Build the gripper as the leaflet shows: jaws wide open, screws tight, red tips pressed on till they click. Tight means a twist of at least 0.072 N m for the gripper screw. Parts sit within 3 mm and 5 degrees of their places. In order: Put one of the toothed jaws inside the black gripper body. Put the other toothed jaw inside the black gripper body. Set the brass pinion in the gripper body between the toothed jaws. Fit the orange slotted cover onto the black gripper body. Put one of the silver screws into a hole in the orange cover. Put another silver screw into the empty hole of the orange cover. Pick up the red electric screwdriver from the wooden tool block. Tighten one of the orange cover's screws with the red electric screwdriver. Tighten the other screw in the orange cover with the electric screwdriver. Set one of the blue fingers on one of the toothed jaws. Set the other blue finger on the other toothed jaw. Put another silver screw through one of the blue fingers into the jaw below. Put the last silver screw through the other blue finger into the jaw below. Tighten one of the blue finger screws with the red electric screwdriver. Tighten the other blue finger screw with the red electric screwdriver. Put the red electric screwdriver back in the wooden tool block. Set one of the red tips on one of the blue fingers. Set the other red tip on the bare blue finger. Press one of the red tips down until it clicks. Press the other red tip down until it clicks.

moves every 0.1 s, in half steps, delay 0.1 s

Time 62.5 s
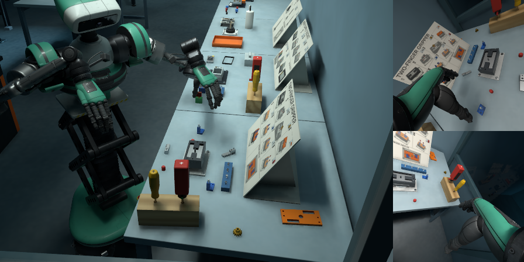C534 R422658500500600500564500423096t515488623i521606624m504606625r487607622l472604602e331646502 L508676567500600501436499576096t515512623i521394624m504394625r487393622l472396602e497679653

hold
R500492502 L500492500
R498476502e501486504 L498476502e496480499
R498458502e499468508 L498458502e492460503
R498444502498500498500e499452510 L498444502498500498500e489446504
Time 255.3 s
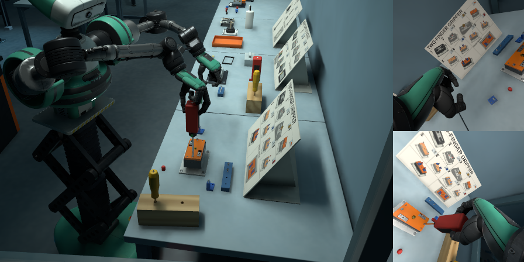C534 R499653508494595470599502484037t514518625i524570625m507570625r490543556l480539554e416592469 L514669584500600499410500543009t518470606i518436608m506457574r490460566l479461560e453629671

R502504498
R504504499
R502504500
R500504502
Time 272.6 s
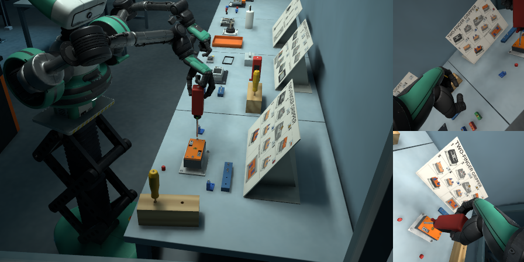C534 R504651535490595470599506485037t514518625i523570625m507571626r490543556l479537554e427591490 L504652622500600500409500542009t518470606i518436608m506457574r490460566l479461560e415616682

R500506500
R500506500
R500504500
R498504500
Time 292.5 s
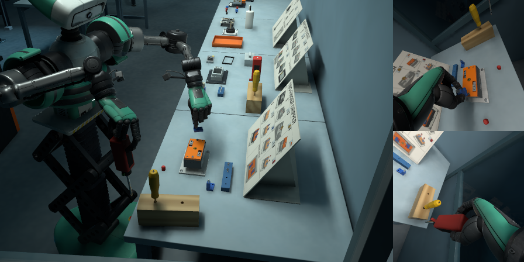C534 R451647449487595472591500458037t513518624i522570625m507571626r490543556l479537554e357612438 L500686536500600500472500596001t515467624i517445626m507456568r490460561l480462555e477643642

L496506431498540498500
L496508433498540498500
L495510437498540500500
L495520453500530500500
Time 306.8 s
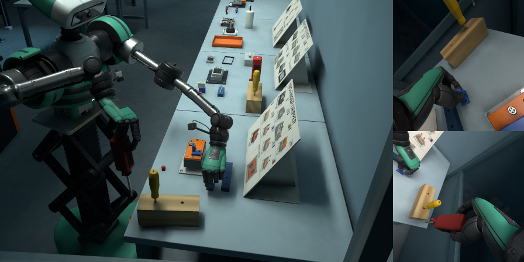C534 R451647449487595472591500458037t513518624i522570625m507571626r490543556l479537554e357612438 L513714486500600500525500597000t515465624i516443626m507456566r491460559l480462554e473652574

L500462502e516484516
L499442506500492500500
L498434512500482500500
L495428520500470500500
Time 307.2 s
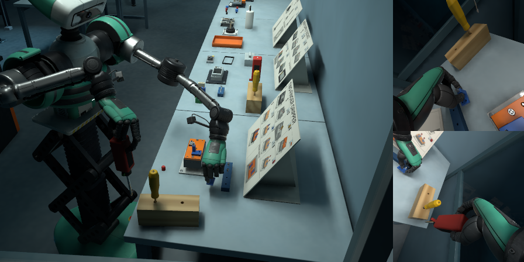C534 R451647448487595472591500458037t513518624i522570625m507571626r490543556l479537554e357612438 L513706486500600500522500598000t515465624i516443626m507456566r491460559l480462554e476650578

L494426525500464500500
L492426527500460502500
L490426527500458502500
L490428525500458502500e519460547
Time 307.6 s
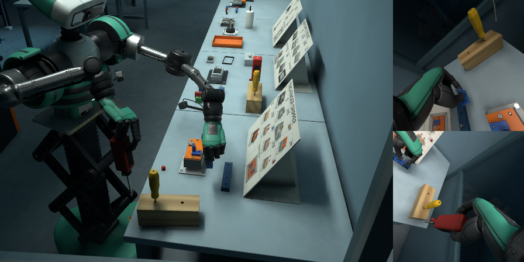C534 R451647449487595472591500458037t513518624i522570625m507571626r490543556l479537554e357612438 L512691491501600499496501600000t515465624i516443626m507456566r491460559l480462554e482646592

L492428525500458500500
L492428525502460500500
L492430529502460502500
L489440535500458502500
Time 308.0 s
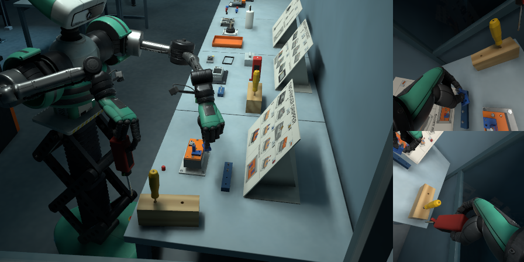C534 R451647449487595472591500458037t513518624i522570625m507571626r490543556l479537554e357612438 L510677496501600500468500595000t515465624i516443626m507456566r491460559l480462554e485638601

L487454545500458500500
L484472554502460500500
L483486564502460502500
L481494572500458502500
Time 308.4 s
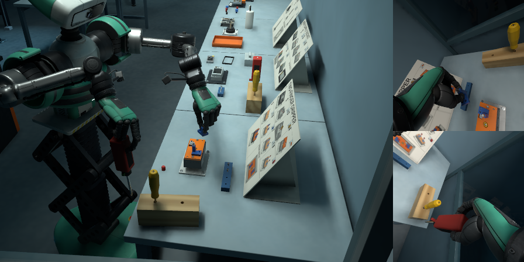C534 R451647449487595472591500458037t513518624i522570625m507571626r490543556l479537554e357612438 L507668506501600500442501581000t515465624i516443626m507456566r491460559l480462554e486634609

L481498574500458500500
L479502574502458500500e495490546
L479504572502460502500
L483512562502460502500
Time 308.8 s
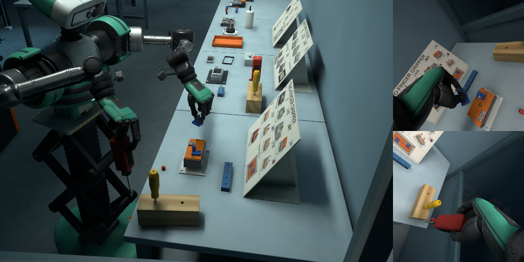C534 R451647449487595472591500458037t513518624i522570625m507571626r490543556l479537554e357612438 L503668520501600499420502560000t515465624i516443626m507456566r491460559l480462554e486633620

L487528549502458502500
L491548531502458500500
L496562516502458500500
L497572506502460502500
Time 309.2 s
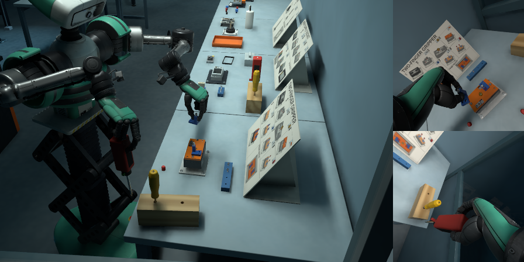C534 R451647449487595472591500458037t513518624i522570625m507571626r490543556l479537554e357611438 L501675529501600499406501535000t515465624i516443626m507456566r491460559l480462554e485634624

L500574500502462502500e503526468
L500568500502472500500
L500556500502482500500
L498534500500492500500
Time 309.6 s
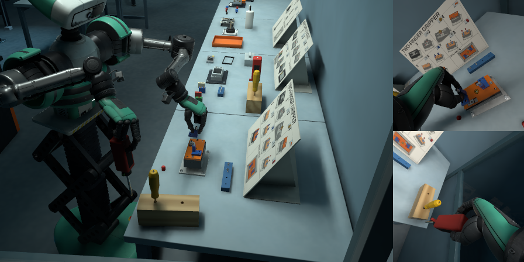C534 R451647449487595472591500458037t513518624i522570625m507571626r490543556l479537554e357612438 L501689530501600500401501512000t515465624i516443626m507456566r491460559l480462554e485640618

hold
hold
hold
hold
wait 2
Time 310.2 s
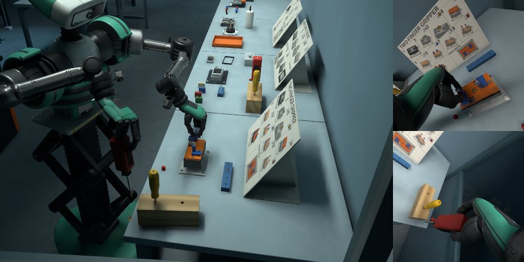C534 R451647449487595472591500458037t513518624i522570625m507571626r490543556l479537554e357612438 L501692530501600500401501510000t515465624i516443626m507456566r491460559l480462554e485642617

L502504502499502496500
L501510504495504493500
hold
L500504502
hold
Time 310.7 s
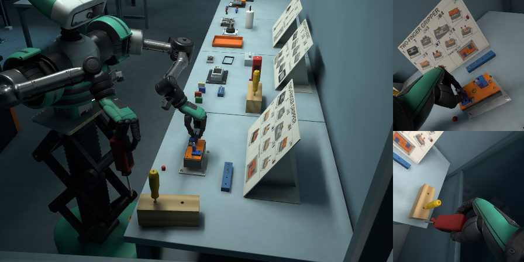C534 R451647449487595472591500458037t513518624i522570625m507571626r490543556l479537554e357612438 L501693530504600498401504512000t515465624i516443626m507456566r491460559l480462554e484643619

hold
hold
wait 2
L500502502
L500506502500502500500
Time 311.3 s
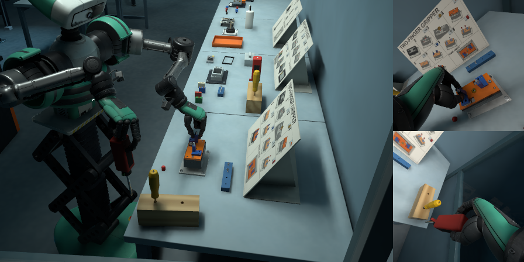C534 R451647449487595472591500458037t513518624i522570625m507571626r490543556l479537554e357612438 L501694530504600498401504512000t515465624i516443626m507456566r491460559l480462554e484643619

L500508502
L500506502
L500504502
L500504502
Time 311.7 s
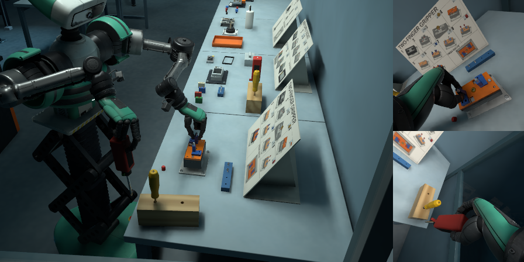C534 R451647449487595472591500458037t513518624i522570625m507571626r490543556l479537554e357612438 L501695530503600498401504513000t515465624i516443626m507456566r491460559l480462554e484644620

hold
hold
L500498500
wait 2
L500500500
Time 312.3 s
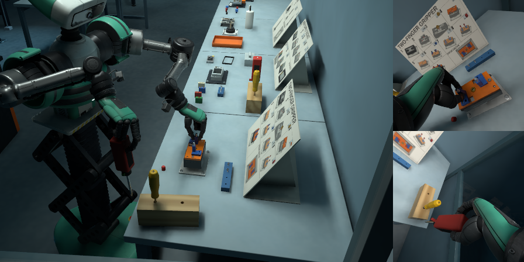C534 R451647449487595472591500458037t513518624i522570625m507571626r490543556l479537554e357612438 L501696530503600498401504513000t515465624i516443626m507456566r491460559l480462554e484644620

L500502500
L498504502
hold
L500502502
hold
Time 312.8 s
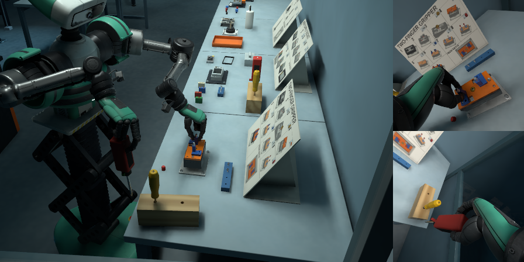C534 R451647449487595472591500458037t513518624i522570625m507571626r490543556l479537554e357612438 L501696530504600498401504513000t515465624i516443626m507456566r491460559l480462554e484644620

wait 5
Lt501494498i501506498l500501500
Lt499500500i500501500l500500501
Lt500501500i500499500l500499500
Lt500502500i500498500l500499500
Lt500502500i500498500
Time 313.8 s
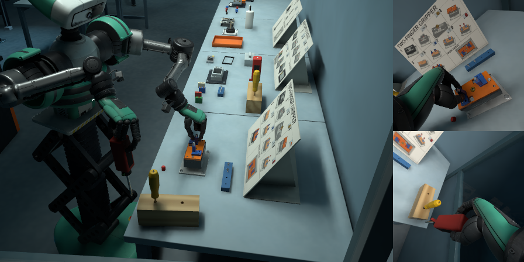C534 R451647449487595472591500458037t513518624i522570625m507571626r490543556l479537554e357612438 L501696530504600498401504513002t514466624i516441626m507456566r491460559l479461554e484644620

Lt500503500i499497500
Lt500508500i499491499m500500502r500500502l500500502
Lt500506500i499492499m500499504r500500504
Lt501504500i500495499m500500504
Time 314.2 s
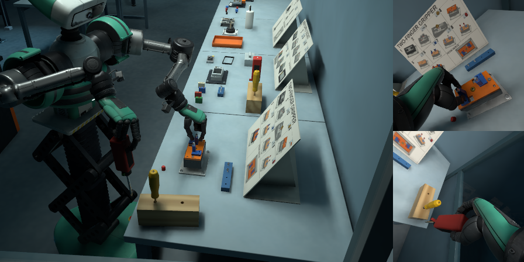C534 R451647449487595472591500458037t513518624i522570625m507571626r490543556l479537554e357612438 L501697530503600498401504513010t514471624i515436626m507456567r491460560l479461555e484644620

Lm499499504r499500504l500500502
hold
Lm500500502l500500502
Lm500500502r500500502l500500502
Lm500500502r500500501
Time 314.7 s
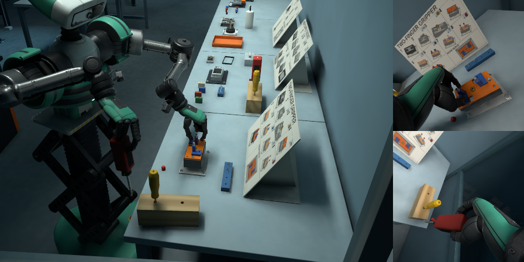C534 R451647449487595472591500458037t513518624i522570625m507571626r490543556l479537554e357612438 L501697530504600498401504513014t515474624i515433625m506456572r490460565l478461558e484644620

Lm500500502
L500492500
L500484500l501500501
L498470500m500500501
L498460502
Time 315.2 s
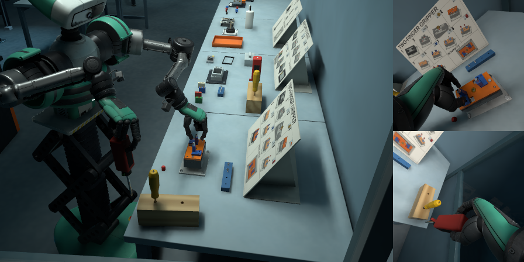C534 R451647449487595472591500458037t513518624i522570625m507571626r490543556l479537554e357612438 L501694530504600498401504513014t515474624i515433625m506456574r490460566l479461559e484644620

L498460502
L500468502
L500482500e502486500
L500492500
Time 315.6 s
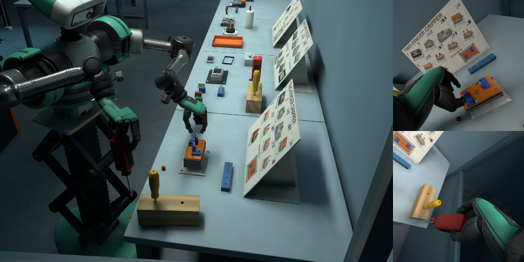C534 R451647449487595472591500458037t513518624i522570625m507571626r490543556l479537554e357612438 L501687530504600498401504513014t515474624i515433625m506456574r490460566l479461560e484642620

hold
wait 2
Lt500501500i500498501
Lt500509501i500490502m499499509
Lt500523502i501477502m498491531
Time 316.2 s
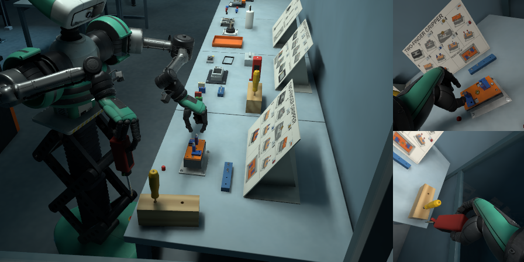C534 R451647449487595472591500458037t513518624i522570625m507571626r490543556l479537554e357611438 L501687530503600498401504513014t515474624i515432625m506456574r490460566l479461560e485640620

Lt500529500i504469499m497457548
Lt500530498i505475498m498442541
Li506484497m502454520
Li505493499m503475502
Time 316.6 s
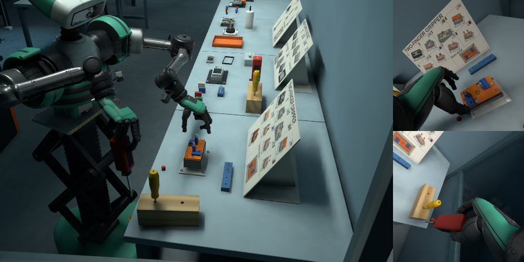C534 R451647449487595472591500458037t513518624i522570625m507571626r490543556l479537554e357611438 L501687530503600498401504513076t515502625i519401626m503422623r490460566l479461560e485640620

Lm502489499
hold
Lt500501500
hold
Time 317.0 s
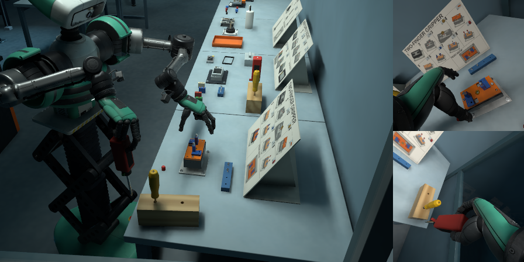C534 R451647449487595472591500458037t513518624i522570625m507571626r490543556l479537554e357611438 L501687530503600498401504513096t515511623i523395624m506395626r490460566l479461560e485640620

Lt500496501i500502501m500501500
L508484497t500487501i500511501m500506499
L522464489t500488501i500516501m500512500
L537446479500502502500t500487500m500512500
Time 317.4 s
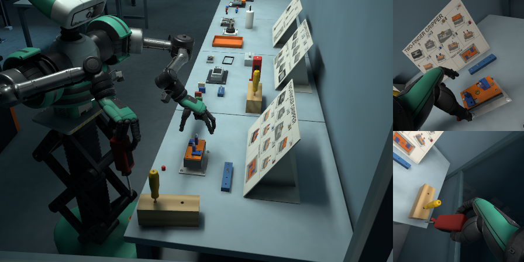C534 R451647449487595472591500458037t513518624i522570625m507571626r490543556l479537554e357611438 L502686530503600498401504513095t515507624i523398625m506396625r490460566l479461560e485640619

L551438471t500488500i500510500m500512500
L568452463t500487500i500511500m500512500
L579476457502500502500t500486500i500512500m500512500e505482454
L577510459t500488500i500511500m500512500e503494454
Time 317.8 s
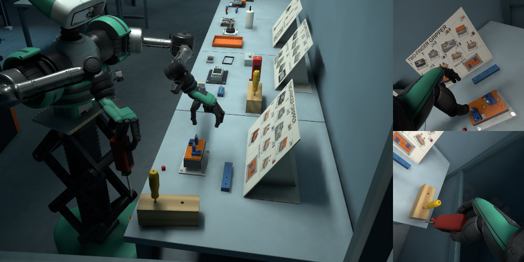C534 R450647449487595472591500458037t513518624i522570625m507571626r490543556l479537554e357611438 L512675524502600498401502513063t515491624i523415626m506411625r490460566l479461560e486636614

L566538465t500490500i500512500m500512500
L548568473500502500500t500491500i500512500m500512500
L535588481t500491500i500512500m500512500
L528602486t500491500i500506500m500511500
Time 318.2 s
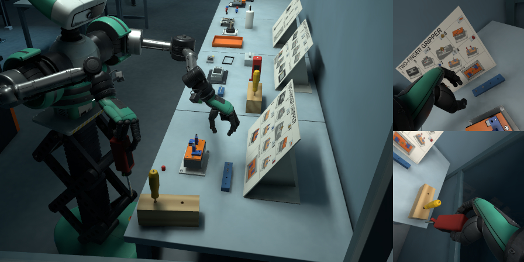C534 R451647448487595472591500458037t513518624i522570625m507571626r490543556l479537554e357612438 L526682517500600500401500514035t515478624i523430626m506426625r490460566l479461560e486637605

L526604488500500500500t500497500i500504500m500505500e489540478
L518592490t500497500m500504500e491530480
L509572495t500497499i500503499m500502499
L502544498t500501500i500501500m500501500
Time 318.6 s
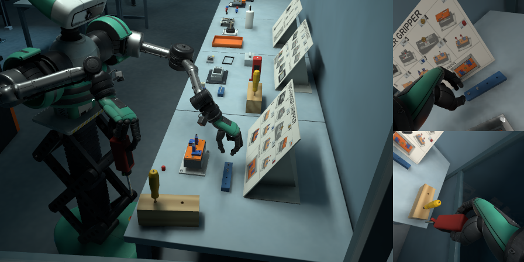C534 R451647449487595472591500458037t513518624i522570625m507571626r490543556l479537554e357612438 L531701514499600501401499514019t515471624i523437626m506436625r490460566l479461560e484644600

L500520502t500497499i500502499m500502499
Lt501489497i499505498m500506498r500500498l500499498
Lt500499500i500499500m500501500r500500501l500499500
Lt500496499i500502500m500502500r500500499l500500499
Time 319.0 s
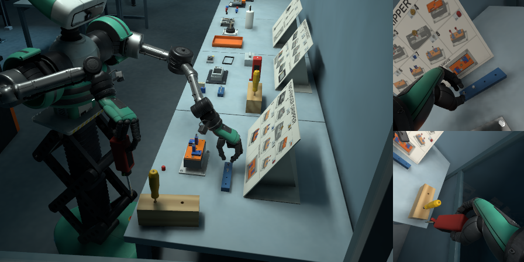C534 R451647449487595472591500458037t513518624i522570625m507571626r490543556l479537554e357612438 L531707514500600500401500515012t515467623i523440624m506439624r490460566l479461559e483647600

Lt499506502i501496501m500496501r500500501l500500501
Lt500503502m500498501
Li500498501
Lt500501500
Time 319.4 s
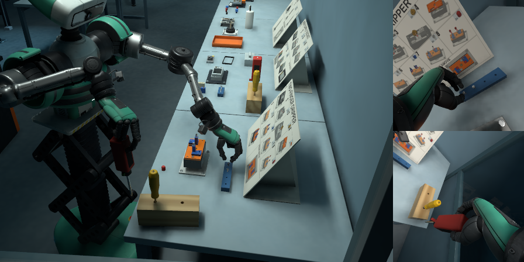C534 R451647449487595472591500458037t513518624i522570625m507571626r490543556l479537554e357612438 L531707514500600500401500514014t515468624i524439625m506438625r490460566l478461559e483647600

L500498500
hold
L500508500
L502522502
L502530502
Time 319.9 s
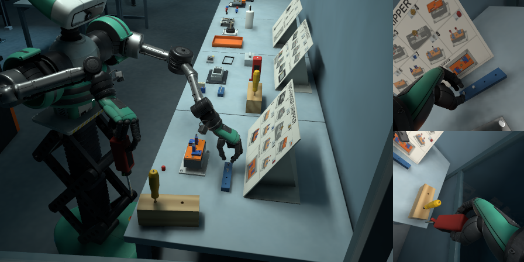C534 R451647449487595472591500458037t513518624i522570625m507571626r490543556l479537554e357612438 L531708514500600500401500514015t515468624i523438626m506438626r490460566l478461559e483647600

L500526502
L500518500
L500510500
L498508500
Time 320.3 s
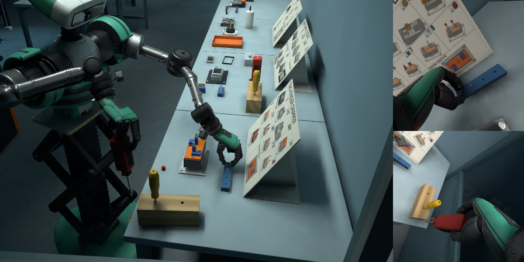C534 R451647449487595472591500458037t513518624i522570625m507571626r490543556l479537554e357612438 L532713514500600500401500514015t515469624i523439625m506438625r490460566l478461559e483649599

Li501498500
Lm501499500
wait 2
Lm500498501
Li500498501
Li500497501m500498501
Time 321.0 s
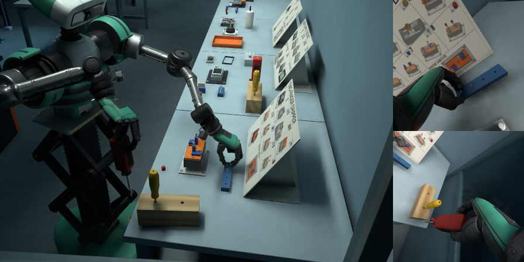C534 R450647449487595472591500458037t513518624i522570625m507571626r490543556l479537554e357612438 L532713514501600500401501514015t515468624i523439625m506438625r490460566l478461559e482649599

hold
Lm500498501
Li501497501
L498504502
L498502502m500498501
L496498501m500498501
L496494499
L496496499
L498500500i500501500m500501500
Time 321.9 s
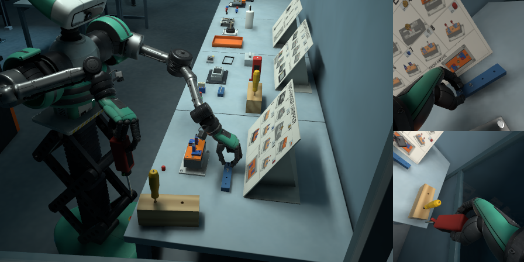C534 R451647449487595472591500458037t513518624i522570625m507571626r490543556l479537554e357612438 L531713514500600500401500514017t515468624i524436626m506436626r490460566l478461559e483649599

Li500502499
Lm500502499
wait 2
Lt500497500i500503500m500504500
Lt500496500i500504500m500505500
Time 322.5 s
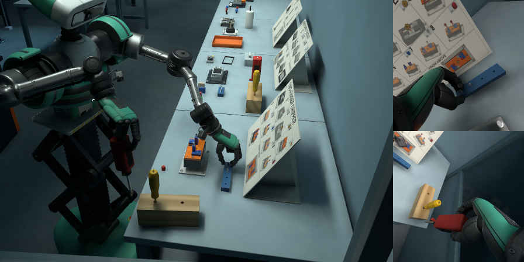C534 R451647449487595472591500458037t513518624i522570625m507571626r490543556l479537554e357612438 L531713514500600500401500515015t515468624i524438625m506438625r490460566l478461559e482649599

hold
Lt500496500i499504500m500505500
Lt500496500i499504500m500505500
Li500504500m500505500
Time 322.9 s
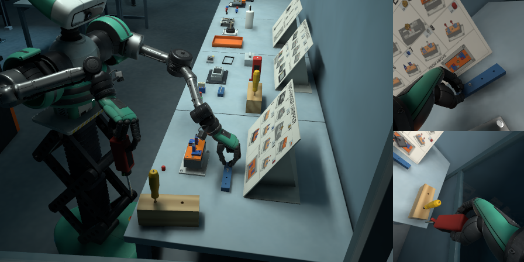C534 R451647449487595472591500458037t513518624i522570625m507571626r490543556l479537554e357612438 L531713514500600500401500515007t515464624i524442625m506443625r490460566l478461559e482649599

Lt500496500i500505500m500505500
Lt500498499i500501499m500501499
Lt500496499i499501499r500500498l501500498
Lt501494498i499503499m500502499r500500497
